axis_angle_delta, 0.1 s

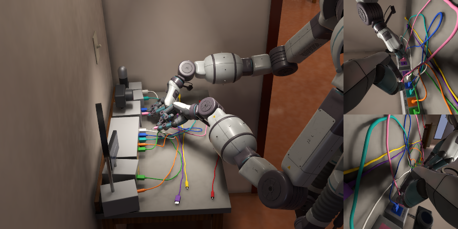R 776 -192 41, 85 18 -50, -30 94 -18, 0, tips 21 47 153, 24 69 155, 9 55 87. L 689 -40 87, 78 32 -53, -44 89 -11, 0, tips 19 -44 153, 24 -70 155, 9 -55 83. Base. Camera 327 1274 1084, 19 -80 -57, -98 -21 -4

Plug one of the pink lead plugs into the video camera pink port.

right position: 0.4 0.0 0.0; rotation: -0.09 -0.82 -0.56 0.2; gripper: 0.0; thumb: 0.0 0.7 -0.2; index: 0.1 -0.7 -0.2; middle: 0.0 0.0 0.0
left position: 0.1 0.0 -0.1; rotation: -0.12 0.99 -0.02 0.1; thumb: 0.1 -0.7 -0.2; index: 0.1 0.6 -0.2; middle: 0.0 0.0 0.0
base: 0.0 0.0 0.0
